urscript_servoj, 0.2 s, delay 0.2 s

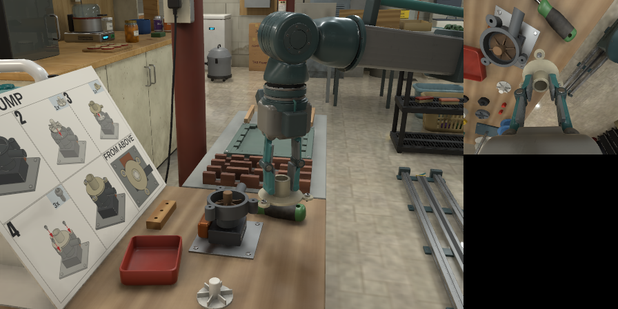R joints -30 97 168 168 0 -97 -91, 736 390 120, 0 0 -100, -86 -50 0, 29. Torso joints 514. Base. Camera 678 1035 407, 20 -92 -35, -98 -21 0
servoj([-0.5169, 1.7003, 0.168, 0.168, -0.0016, -1.6999, -1.5826])
rq_move(179)
set_torso([0.514])
set_base([0.000, 0.000, 0.0000])

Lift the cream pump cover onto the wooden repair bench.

servoj([-0.5322, 1.6376, 0.156, 0.156, 0.0006, -1.6386, -1.5663])
rq_move(255)
